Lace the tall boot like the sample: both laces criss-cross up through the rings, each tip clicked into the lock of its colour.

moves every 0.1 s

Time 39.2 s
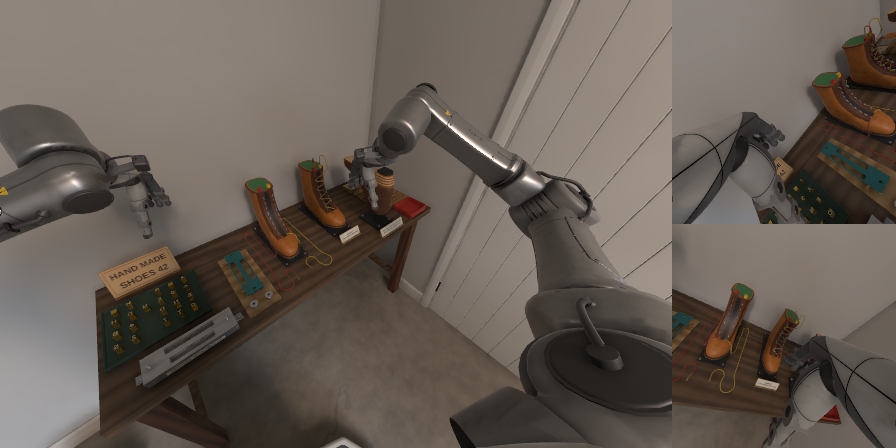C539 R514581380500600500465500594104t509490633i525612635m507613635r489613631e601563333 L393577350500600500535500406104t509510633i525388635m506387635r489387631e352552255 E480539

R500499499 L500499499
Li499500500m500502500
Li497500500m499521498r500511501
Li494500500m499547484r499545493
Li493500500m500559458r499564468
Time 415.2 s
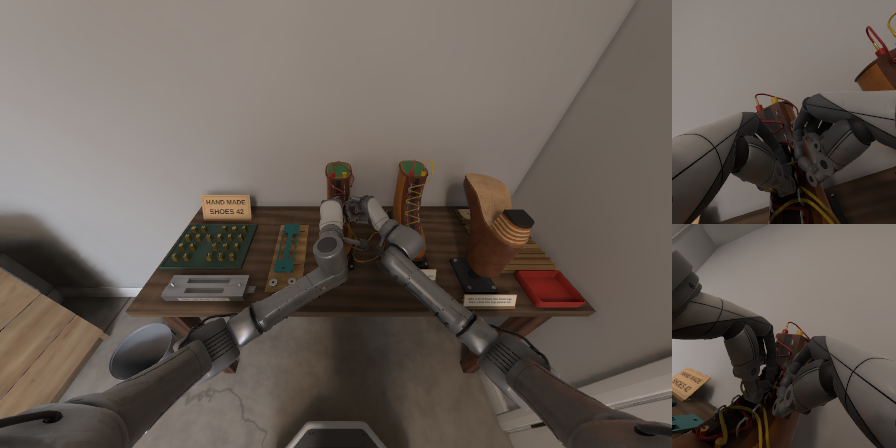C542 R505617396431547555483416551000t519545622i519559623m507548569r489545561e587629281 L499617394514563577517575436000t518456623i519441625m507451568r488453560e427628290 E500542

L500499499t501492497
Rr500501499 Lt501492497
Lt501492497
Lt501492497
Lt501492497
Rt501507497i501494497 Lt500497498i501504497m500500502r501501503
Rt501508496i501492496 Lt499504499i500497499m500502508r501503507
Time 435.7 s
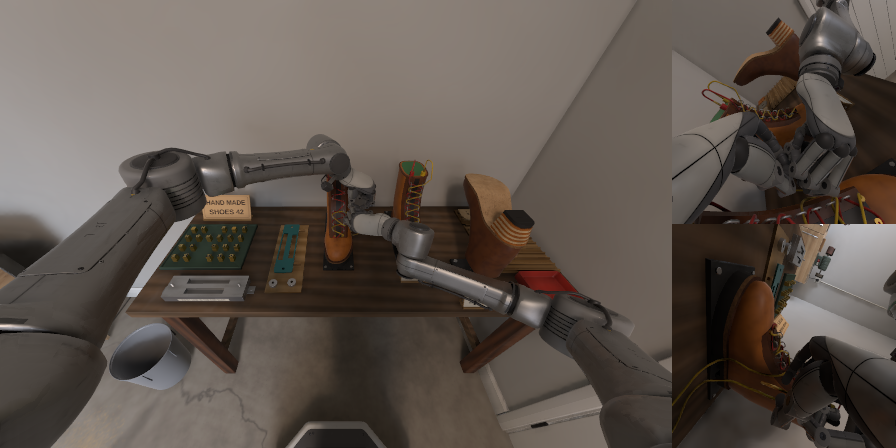C542 R514617391490525596400498491006t517535622i518568624m507547580r489543572e610605290 L515611391500598517400501496000t518457624i520445624m507452568r489453560e422551329 E500542

Rt500502500i500499500
Rt501505500i500495500
Rt501505500
Rt501505500i501495500
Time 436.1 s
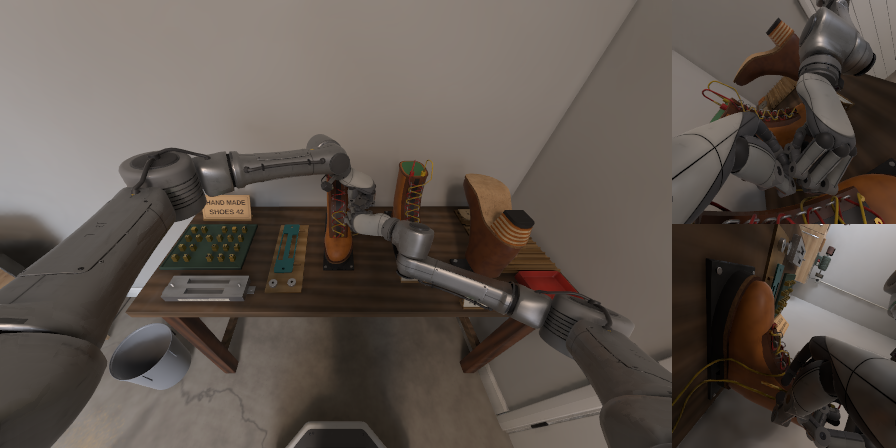C542 R514617391490525596400498491001t518539622i518565625m507547580r489543572e611605290 L515611391500598517400501496000t518457624i520445624m507452568r489453560e422551329 E500542

Rt501505500i501495499
Rt501505500i501495499
Rt501505500i500495500
Rt501505500i500495500
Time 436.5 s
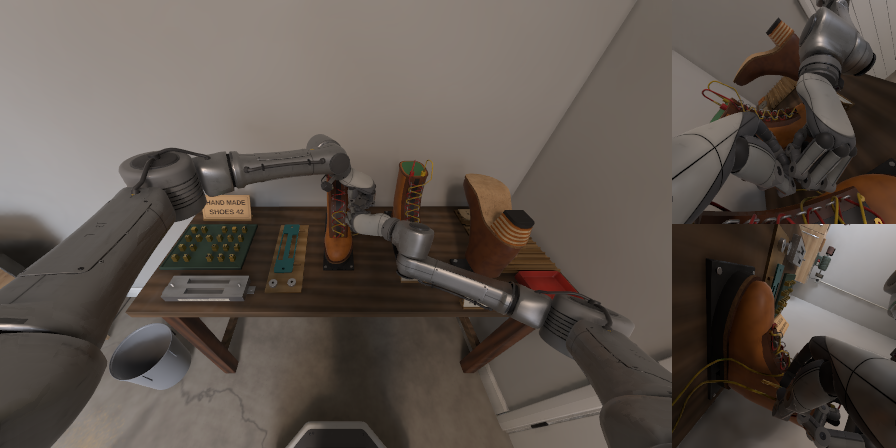C542 R514617391490525596400498491000t518544623i519561624m507547580r489543572e611605290 L515611391500598517400501496000t518457624i520445624m507452568r489453560e422551329 E500542

Rt501506499i500495499
Rt501506499i501493498
Rt501504498i501496498
Rt501507497i501493497m500500498r500500498
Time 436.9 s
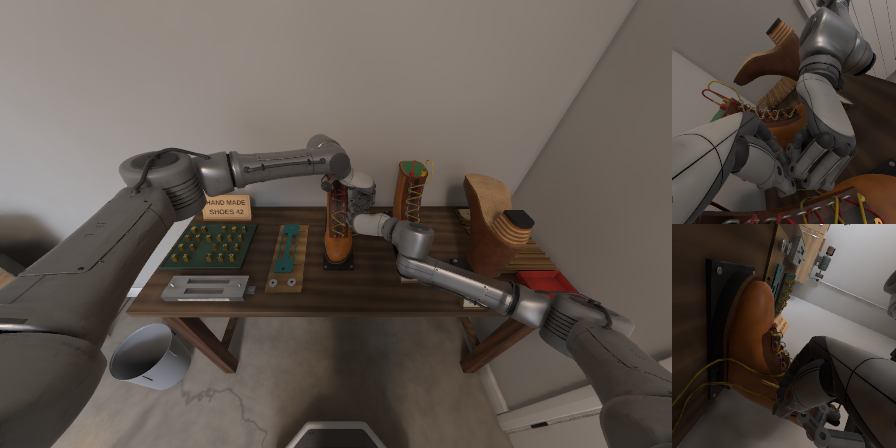C542 R514617391490525596400498491000t519545624i519559625m507547580r489543572e611605290 L515611391500598517400501496000t518457624i520445624m507452568r489453560e422551329 E500542

Ri501494497m500500497r500500497
Rt501506497m500500496r500500497
Rm500500497r500500497
Rm500500497r500501497
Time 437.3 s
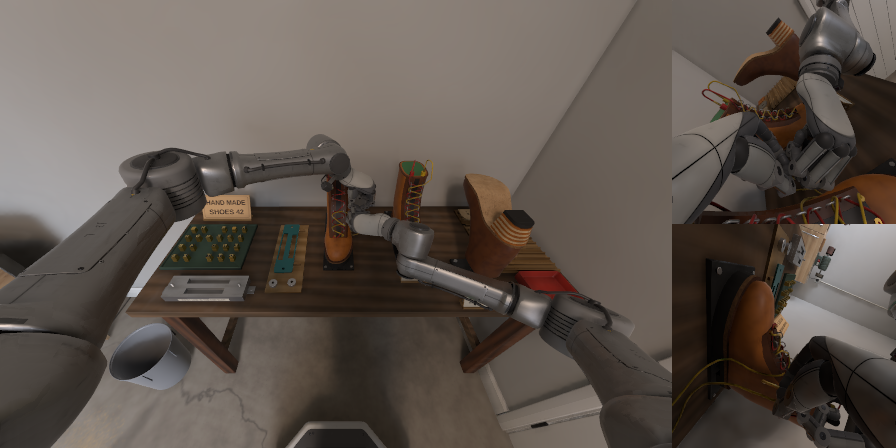C542 R514617391490525596400498491000t519545623i519559625m507547576r489543568e611605290 L515611391500598517400501496000t518457624i520445624m507452568r489453560e422551329 E500542

hold
Rr500501498
Rt501506498
Rt500502498i500498498m500500501r500500501
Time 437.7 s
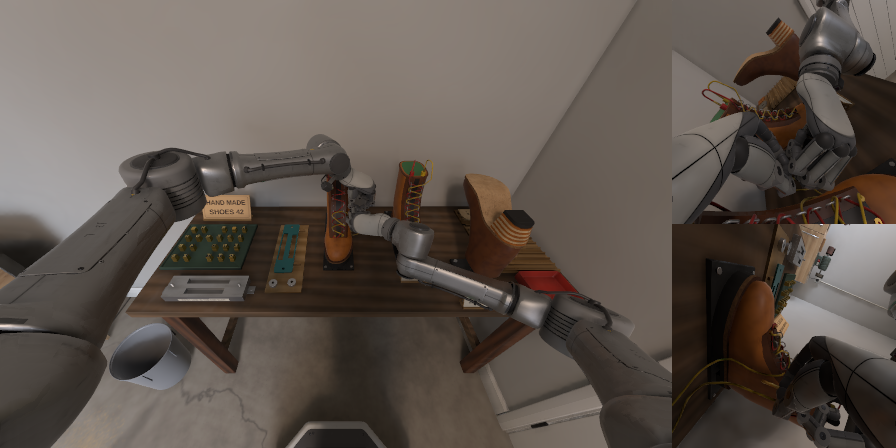C542 R514617391490525596400498491000t519544623i519559625m507547574r489544566e611605290 L515611391500598517400501496000t518457624i520445624m507452568r489453560e422551329 E500542

Rt499495499i499504499m500500502r500499504
Rt498491499i499507499m500500506r500499506
Rt498491499i499507499
Rt499494500m500500502
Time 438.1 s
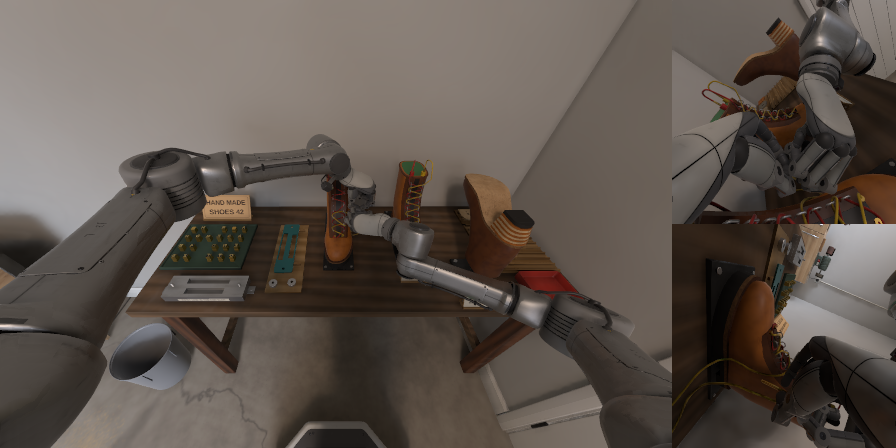C542 R514617391490525596400498491000t518539622i519564624m507547578r489543570e611605290 L515611391500598517400501496000t518457624i520445624m507452568r489453560e422551329 E500542

Rt500498500m500500501
hold
hold
R500498496
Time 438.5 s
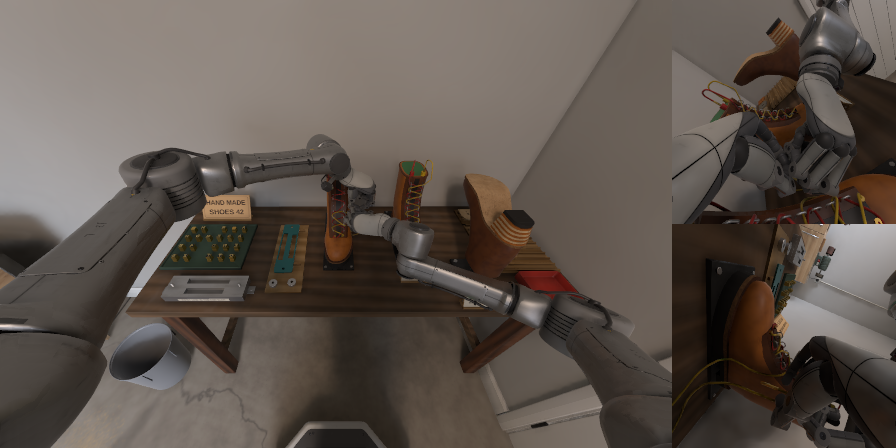C542 R514617391490525596400498491006t517535622i518567623m507547580r489543571e611605290 L515611391500598517400501496000t518457624i520445624m507452568r489453560e422551329 E500542

R500497492
R500496488
R501496486
R500496487
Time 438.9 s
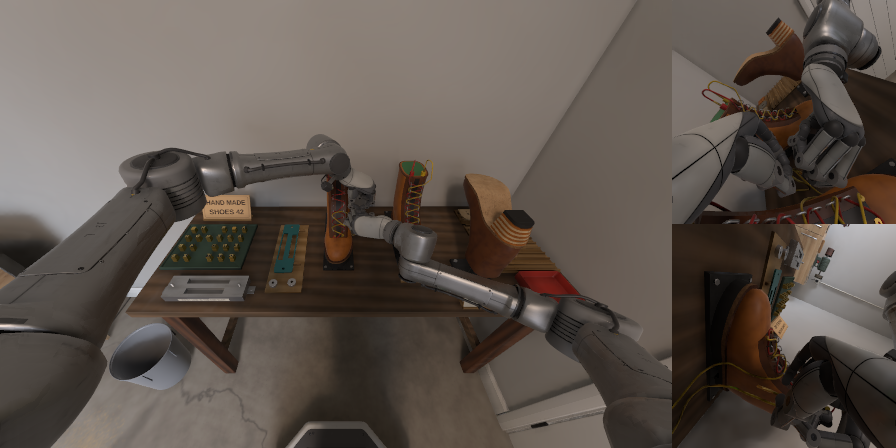C542 R515616387490525596400498491006t517535622i518567623m507547580r489543571e613604288 L515611391500598517400501496000t518457624i520445624m507452568r489453560e422551329 E500542

R500496491
hold
hold
hold
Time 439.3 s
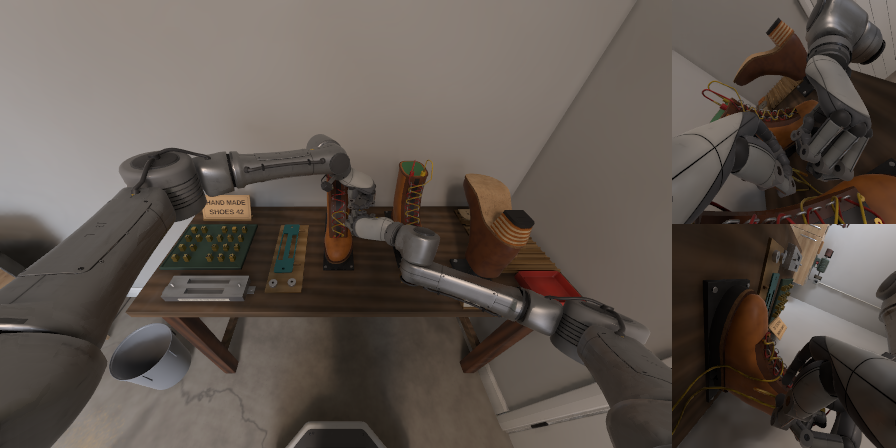C542 R515615385490525596400498491006t517535622i518567623m507547580r489543571e614604287 L515611391500598517400501496000t518457624i520445624m507452568r489453560e422551329 E500542

R499501503499499501500
R498503508
R498504512499500501500
R497504513499500501500
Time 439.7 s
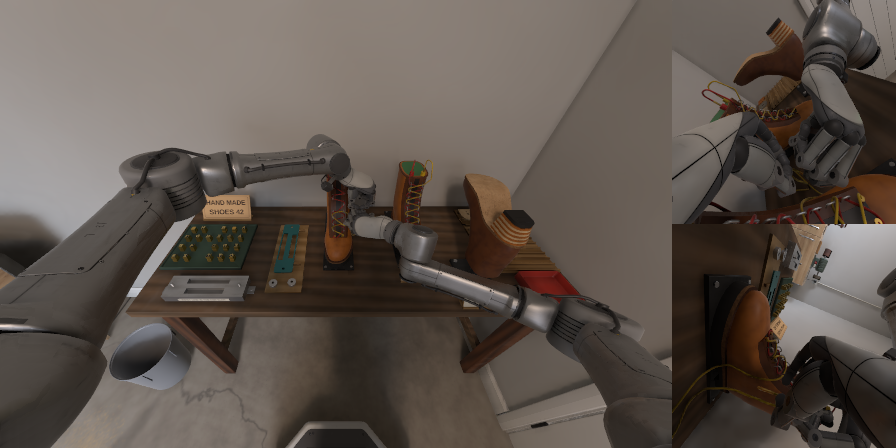C542 R515617388489526596401496490006t517535622i518567623m507547580r489543571e612604289 L515611391500598517400501496000t518457624i520445624m507452568r489453560e422551329 E500542

R497503510
R498501506
hold
hold
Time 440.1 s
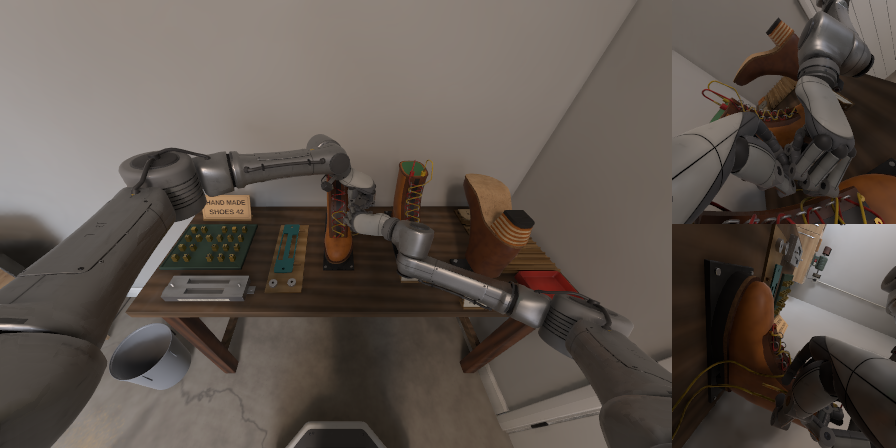C542 R514618392489527596401495490006t517535622i518567623m507547580r489543571e610605290 L515611391500598517400501496000t518457624i520445624m507452568r489453560e422551329 E500542

Rt500502500i500499500
Rt501505500i501496500
hold
Rt501505500i501496500
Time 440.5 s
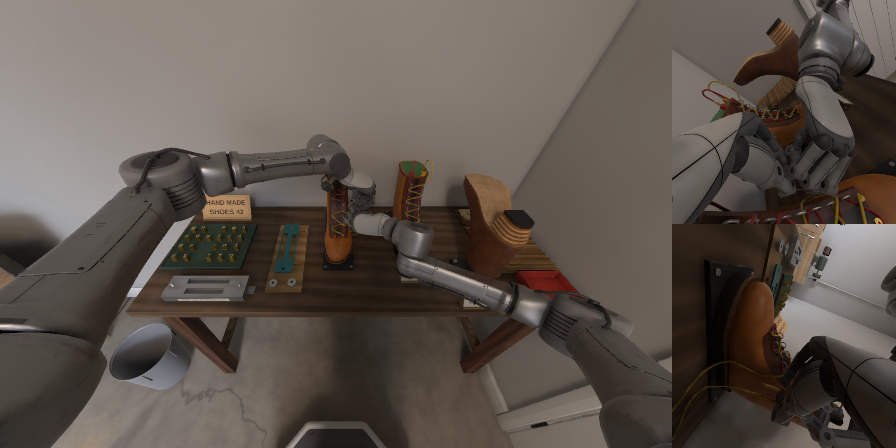C542 R514618391489527596401495490000t518539622i519563623m507547580r489543571e610605290 L515611391500598517400501496000t518457624i520445624m507452568r489453560e422551329 E500542

Rt501505500i500496500
Rt501505500i500496500
Rt501505500i500496500
Rt501505500i500495500
